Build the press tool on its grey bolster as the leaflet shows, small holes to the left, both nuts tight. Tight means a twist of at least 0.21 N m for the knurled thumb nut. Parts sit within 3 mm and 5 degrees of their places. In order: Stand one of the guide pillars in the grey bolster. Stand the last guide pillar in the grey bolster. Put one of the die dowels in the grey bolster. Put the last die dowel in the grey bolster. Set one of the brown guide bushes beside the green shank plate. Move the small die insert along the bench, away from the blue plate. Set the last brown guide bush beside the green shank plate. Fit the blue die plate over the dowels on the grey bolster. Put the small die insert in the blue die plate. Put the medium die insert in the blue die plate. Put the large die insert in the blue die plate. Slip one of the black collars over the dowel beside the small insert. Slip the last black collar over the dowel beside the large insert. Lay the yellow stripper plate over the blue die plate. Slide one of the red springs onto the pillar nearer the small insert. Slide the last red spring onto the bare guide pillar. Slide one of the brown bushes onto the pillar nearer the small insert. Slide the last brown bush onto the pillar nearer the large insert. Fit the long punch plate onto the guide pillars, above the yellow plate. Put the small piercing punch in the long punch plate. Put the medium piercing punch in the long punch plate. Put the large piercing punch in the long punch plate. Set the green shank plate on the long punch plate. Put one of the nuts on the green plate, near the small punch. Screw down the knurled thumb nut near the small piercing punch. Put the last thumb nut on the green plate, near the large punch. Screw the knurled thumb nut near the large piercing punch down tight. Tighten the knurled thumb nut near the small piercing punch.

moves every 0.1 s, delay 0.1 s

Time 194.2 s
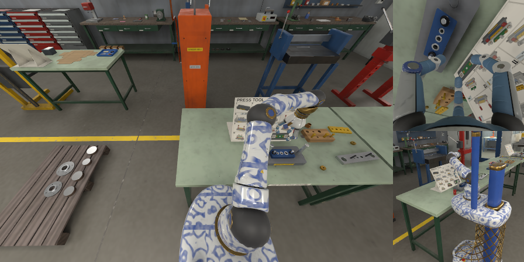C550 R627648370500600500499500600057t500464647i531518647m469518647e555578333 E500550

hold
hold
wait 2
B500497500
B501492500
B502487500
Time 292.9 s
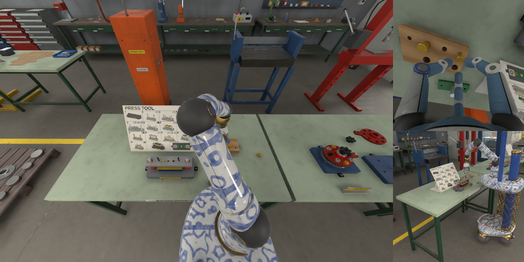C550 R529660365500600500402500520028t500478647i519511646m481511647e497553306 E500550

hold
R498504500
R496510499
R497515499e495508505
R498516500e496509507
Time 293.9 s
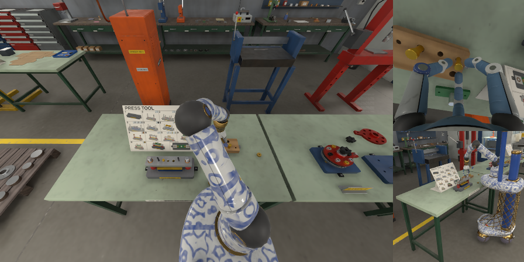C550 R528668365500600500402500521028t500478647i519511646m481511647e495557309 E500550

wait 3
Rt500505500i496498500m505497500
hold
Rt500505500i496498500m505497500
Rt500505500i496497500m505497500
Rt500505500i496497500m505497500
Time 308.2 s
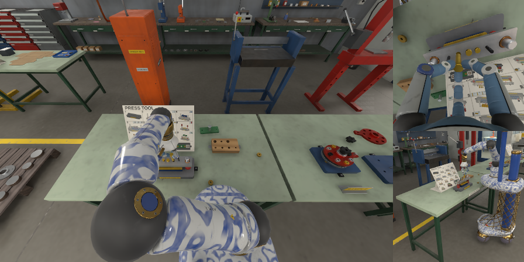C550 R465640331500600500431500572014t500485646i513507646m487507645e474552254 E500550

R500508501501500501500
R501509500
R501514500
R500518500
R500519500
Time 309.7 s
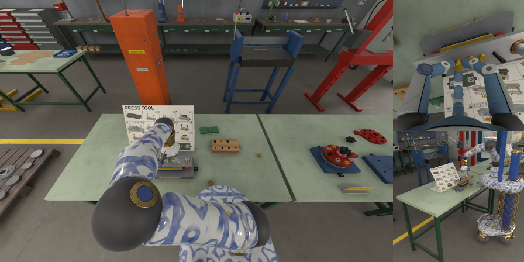C550 R465652331499600501431499572018t500483646i515508647m486508646e471555257 E500550

Rt500498499i502501499m498501499
Rt500493500i507504500m493504500
Rt500493501m493504501
hold
Rm497502501
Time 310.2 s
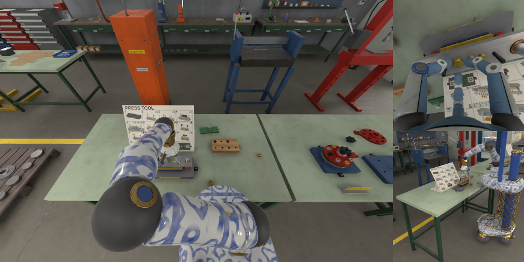C550 R465652331499600501431499572031t500476646i521512646m480511646e471555257 E500550

Rt500499500
R500499500
hold
R500499500
R500494500
R500485500e502497495
R502473501
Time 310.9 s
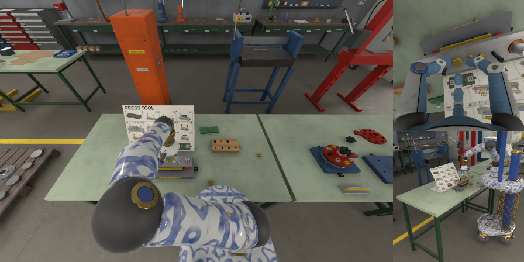C550 R465651331499600501431499572035t500475646i522512646m478513647e471555257 E500550

R503462501
R510457504e514486496
R520458510
R532470517
R542487522499500499500
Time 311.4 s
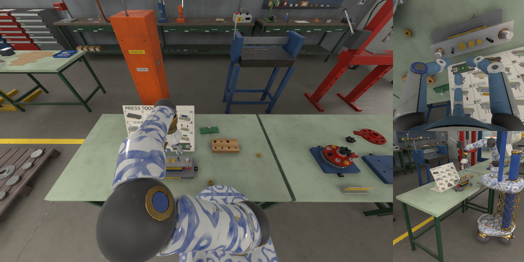C550 R471630335499600501431498572035t500474646i522513646m478513647e478549254 E500550

R547501524e507495527
R546509525e504499530
R544513527e504501534
R543515529500500499500e505503538
R540515533e504507542
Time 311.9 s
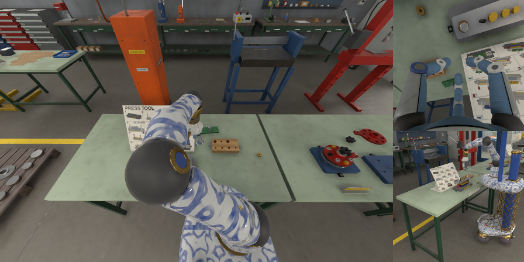C550 R495633348499600500431499572035t500474646i522513646m478513647e482546269 E500550

R536514536e504511544
R533515540e505515546
R529515543501499500500e506519547
R524515546
R519515548
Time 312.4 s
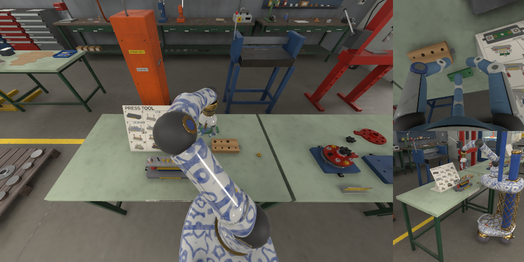C550 R512641368500600499430500572035t500474646i522513646m478513647e485552293 E500550

R515515550501500499500
R510514551e513532542
R508514551e515535541
R507516552e520536540
R506522547502499501500e523535536
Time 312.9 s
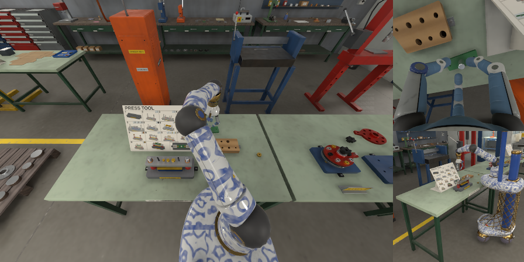C550 R519648392501600498430502572035t500474646i522513646m478513647e493568317 E500550

R503531538e520536529
R501533526
R500529513
R499519504
R499509501501500500500
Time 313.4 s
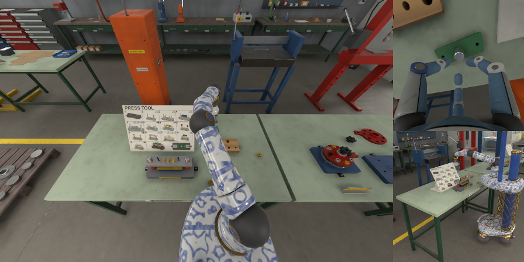C550 R521662409500600499430501571035t500474646i522513646m478513647e502584331 E500550

hold
hold
hold
R498504496
R497510494500499500500
R497516496
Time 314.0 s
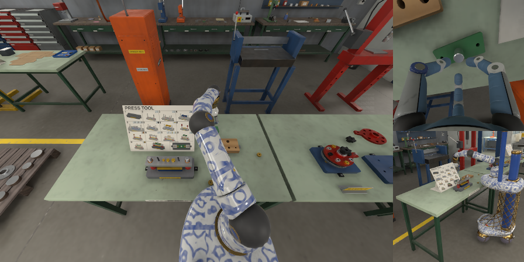C550 R521665409500600500430500571035t500474646i522513646m478513647e501585331 E500550

R499519499
R500517500
R500511500
R500505499
R500502500
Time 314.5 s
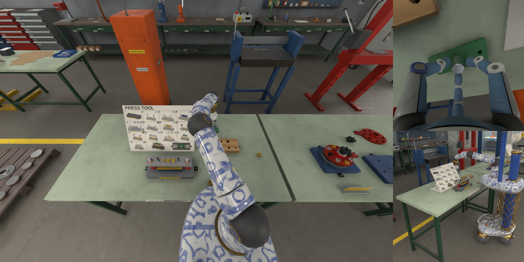C550 R520673408500600500429500571035t500474646i522513646m478513647e500588332 E500550

hold
hold
Rt500502500i498499500m503499500
Rt500508500i493496500m507496500
Rt500511500i490495500m511494500
Rt500504500i497499500m503498499
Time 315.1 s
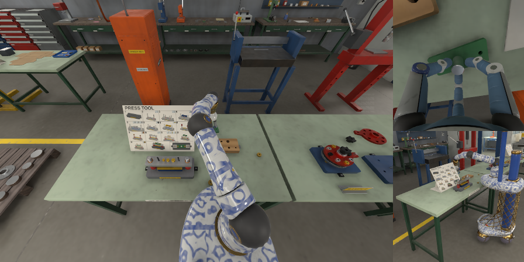C550 R520674408500600500429500571027t500479646i519511646m482511647e500588332 E500550

Rt500505497i493496496m508495495
Rt500514491i483490488m519489487
Rt500523486i473484480m528483479
hold
R500497500t500517492i481489488m521487487
R500488499t500515493i484490490m518488489
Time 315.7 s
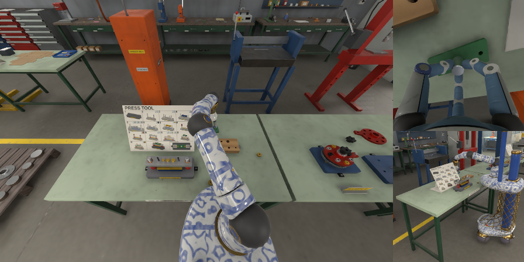C550 R520674408500600500429500571018t500482645i514508645m486509645e500589332 E500550

R500477498t500516492i482489489m520487487
R501462491t500519490i479488486m523486484e494478490
R501451483t500521488i476486483m525484481e490470483
R501452471t500522487i475486482m527483480
R502460460500501500500m526483480
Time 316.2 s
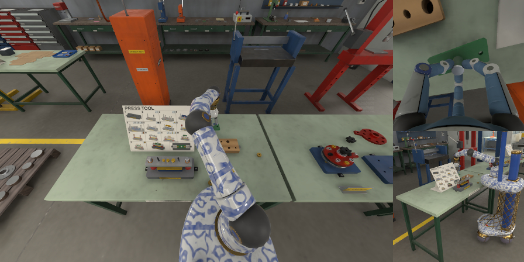C550 R520661404500600500429500570019t500482645i514508645m485509645e498580327 E500550

R503471451
R503479446499501500500e484464461
R503484444e485468460
R501485444499502499500
R496484444
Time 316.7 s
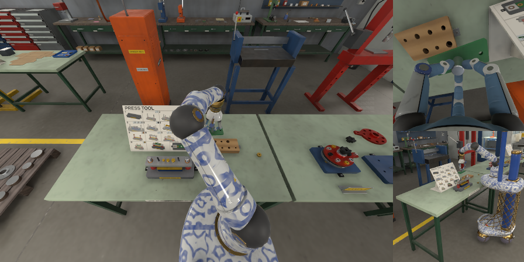C550 R522647380499600501430499571018t500482645i514508645m485509645e490560308 E500550

R490484445498502500500e494474453
R482483448498502500500
R474483452
R466483458499501500500e493487450
R459483465499502500500
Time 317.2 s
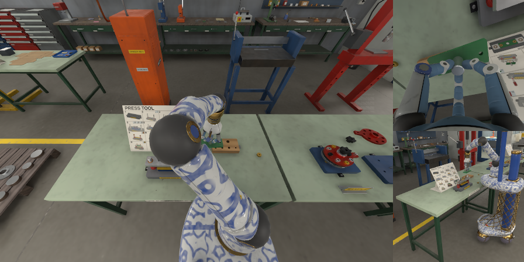C550 R514640352500600501432499574018t500482645i514508645m485509645e487545281 E500550

R453484473i476485482
R449484479498501499500
R447485484499501500500e486509473
R446485487500502500500
R445486487
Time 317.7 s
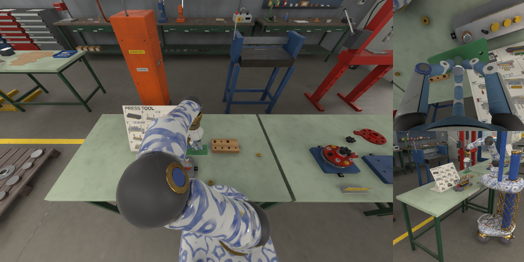C550 R490632338500600500434500575018t500482645i514508645m485509645e481546261 E500550

R446487488499501501500
R448494489499501501500e487513489
R453502490
R468512493500501500500m526482480
R486517497
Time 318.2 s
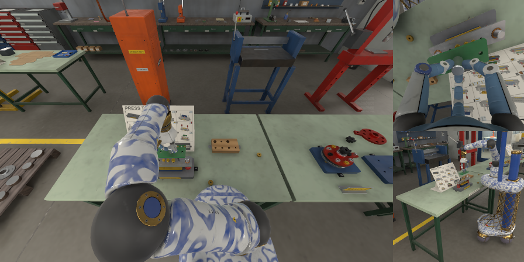C550 R463629332501600500436500577018t500482645i514508645m485509645e475552253 E500550

R497512499
hold
hold
R500497500
R500498500
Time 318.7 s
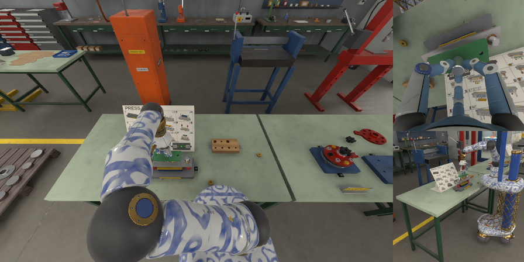C550 R459635331500600500437500577018t500482645i514508645m485509645e472554253 E500550

R500501500
R500503500501499500500
R499505501i477485483m525481480
R500506500
R501510500e494507500
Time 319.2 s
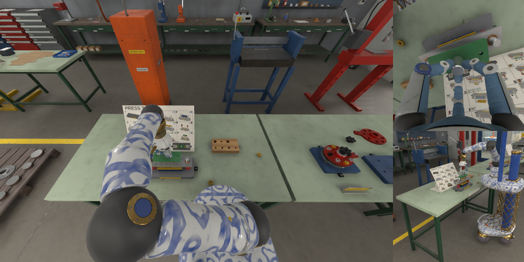C550 R459637332500600501436500577018t500482645i514508645m485508645e472555253 E500550

R501512500e493508501
R500513500e495506502
R500511500e497504502
R500506500e498503501
R500501500e499501500
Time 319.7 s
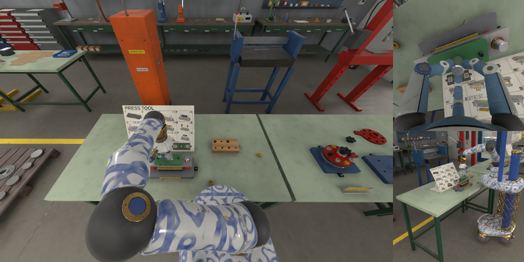C550 R459645332500600500436500577018t500482645i514508645m485508645e469558254 E500550

Re500499500
hold
R501500500t500517491i482488488m520486486
Rt500506498i494496497m507495497
R500499500t500499500i501500500m499500500
Rt500499500i501501500m499500500
Rt500498500i501501500m499501500
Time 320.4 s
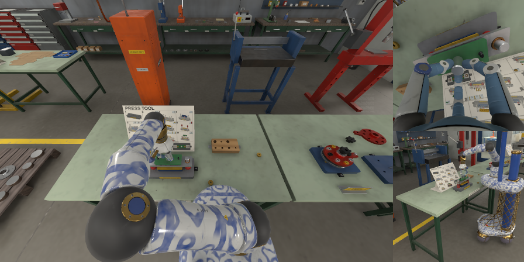C550 R459645332500600501436500577022t500480646i515508645m484509646e468558254 E500550

Rt500498500i501501500m498501500
Rt500495500i505503500m494503500
Rt500494500i506504501m494504500
Rt500496500i506504501
Rt500498501
Ri503501501
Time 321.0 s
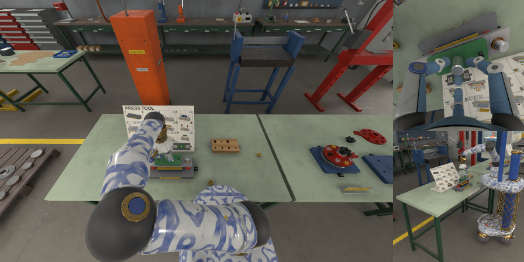C550 R459645332500600501436500577036t500473646i522513646m477513646e469558254 E500550

Rm499500501
R501499500
hold
R500497500
R500490500
R501481500
R504470500
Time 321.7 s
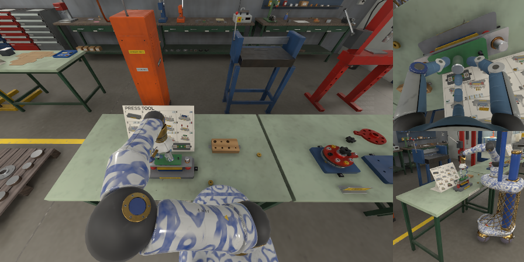C550 R459643332500600501436500577039t500473647i524513647m476513647e469557254 E500550

R510463501
R525470504e514486499
R541483507e513487503
R550497508e513487508
R552507508e512488512
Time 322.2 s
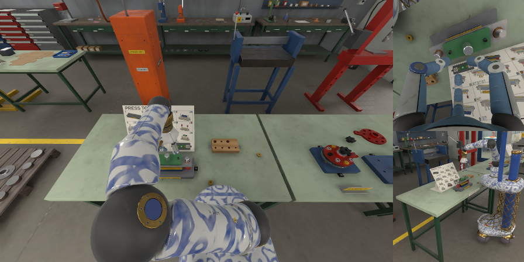C550 R469629333500600501436499577039t500473647i524513647m476513647e476550253 E500550

R553511508e511490515
R553512508500499499500e511491517
R553512508e512492520
R553512509e512493523
R553512509e513493525
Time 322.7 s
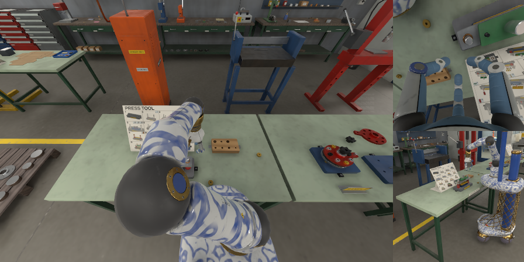C550 R496634338500600501435499576039t500473647i524513647m476513647e483544262 E500550

R554512508e515493528
R553511508e516495529
R553511508e517496531
R553512509500499499500e518499533
R553512509e519500534
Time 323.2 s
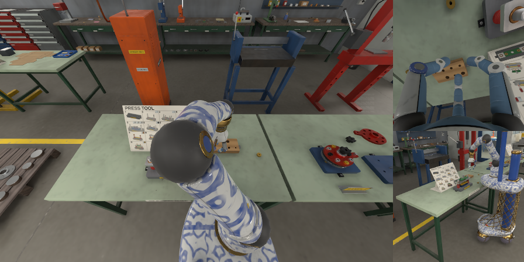C550 R521639342500600500435499576039t500473647i524513647m476513647e492540277 E500550

R554511509e521503535
R554511508e521504535
R553511508e523507536
R552511508e524509536
R553511509e526511535
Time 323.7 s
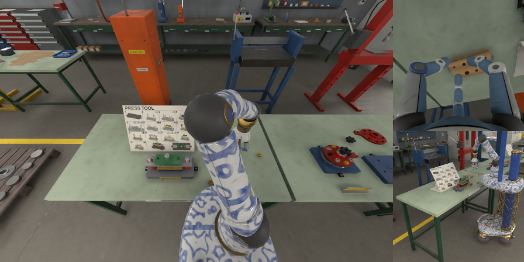C550 R552646346500600500435500576039t500473647i524513647m476513647e504542296 E500550

R553512509e529513534
R553511508e531515532
R552512508501499499500e532517530
R550516508e533519529
R548521508e534522528
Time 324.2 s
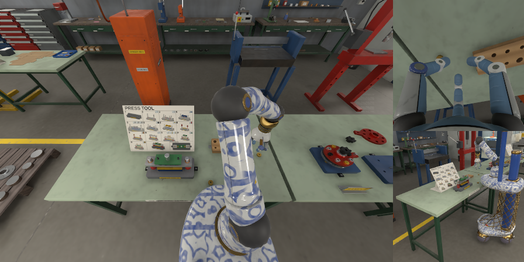C550 R577652350500600500434500576039t500473647i524513647m476513647e520550314 E500550

R538531507e531525526
R527538505e526526523
R515535503
R506526501
R500514500500500500500
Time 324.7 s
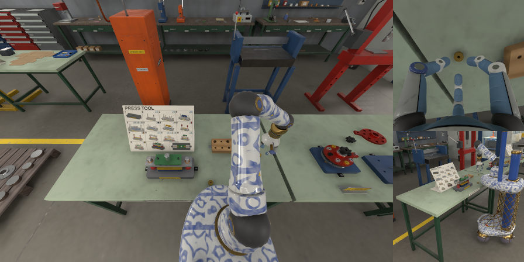C550 R598668354500600500434500575039t500473647i524513647m476513647e534562327 E500550

hold
hold
hold
R499505502
R498512503
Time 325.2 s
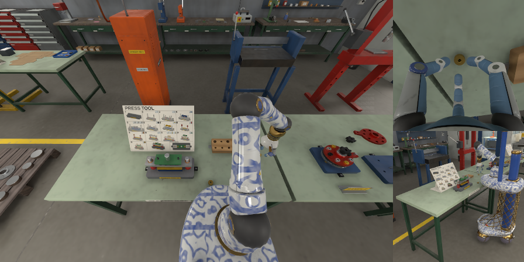C550 R598672354500600500434500575039t500473647i524513647m476513647e536564328 E500550

R499517502
R499519501
R500516501501500499500
R500511500
hold
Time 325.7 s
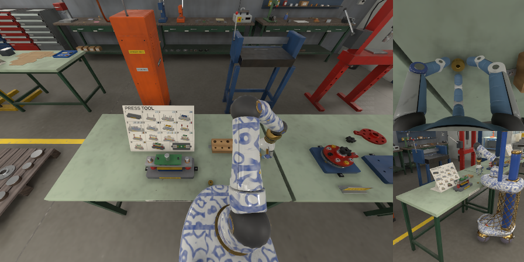C550 R597680355500600500434500575039t500473647i524513647m476513647e537568330 E500550

hold
R500501500t500503500i497499500m503499500
Rt500509500i493496500m508496500
Rt500512500i489494500m511494500
Rt500503499i497498499m504498499
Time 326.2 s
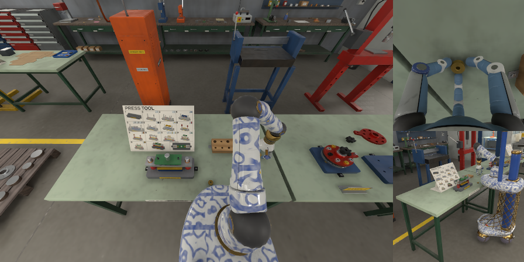C550 R597681355500600501434500575030t500478647i520511647m480512647e538568331 E500550

Rt500506497i492495496m508495496
Rt500510495i487493493m513493493
R500499500t500511495i486492493m513493493
R500490500e495498499
R498479499
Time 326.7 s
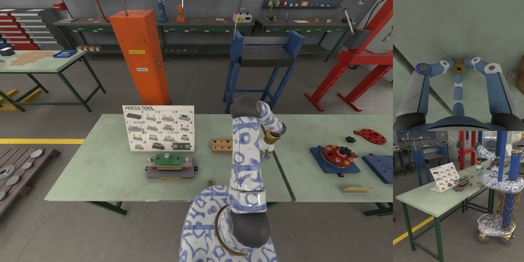C550 R597681355500600500434500575023t500481646i518510646m483510646e538568331 E500550

R490466498500499500500
R482458497500498501500t500509496
R470460495500498501500e472472477
R459467494499497500500
R450477493499496500500
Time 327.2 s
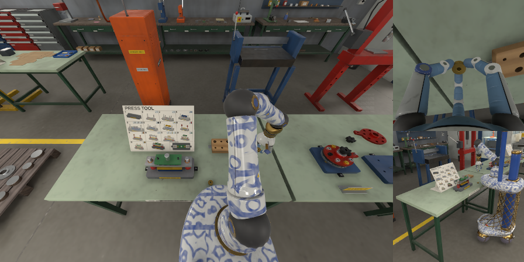C550 R588663353500600501432499573023t500482646i518510646m483510646e528557323 E500550

R447484492499496500500e466479470
R446488491499496501500e466483470
R445489492499496501500e469485468
R444489492499496500500e472486466
R444489491499496500500e474487465
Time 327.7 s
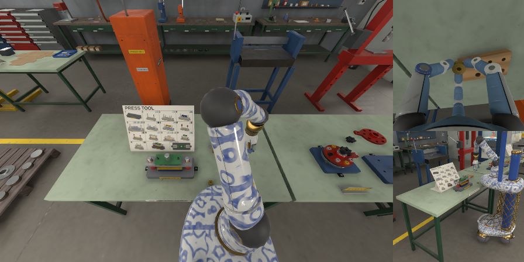C550 R563655349500600501427500569023t500482646i518510646m483510646e511546306 E500550

R445489491500496501500e477489465
R445489492500496501500
R445489492499496501500
R446489491499495500500e484495467
R445489492500496501500e484497468
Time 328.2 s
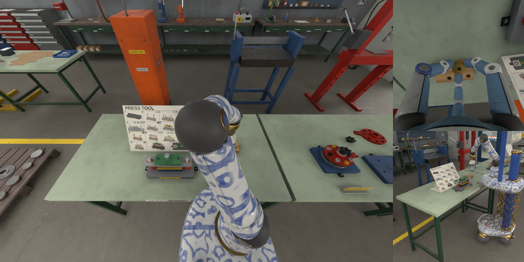C550 R531649344501600500422500563023t500482646i518510646m483510646e499540287 E500550

R445489491500496501500e486499470
R446489492499496501500e488500473
R446489492499496501500e488502475
R446489492500496501500e488503477
R446489492500496501500
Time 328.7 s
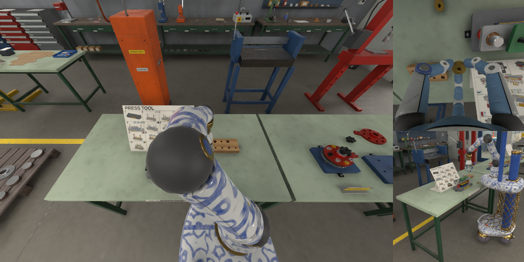C550 R502643340501600500418500557023t500482646i518510646m483510646e491540271 E500550

R445489492500496501500
R445489492500496500500e488507484
R446489492500496500500e486509487
R445489492499495501500e486510489
R446489492499495501500e487510492
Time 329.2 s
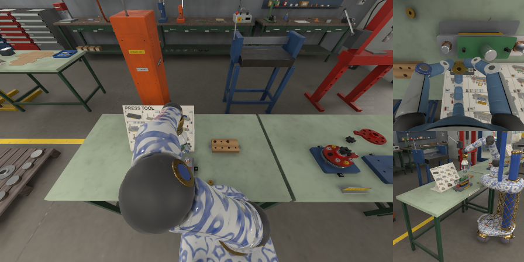C550 R473637335501600501414501550023t500482646i518510646m483510646e484543261 E500550

R447491492500496501500e486512494
R449501493500497501500e483514497
R455511494500497501500e482517501
R472519497e486514503
R488521499500499501500e491510503
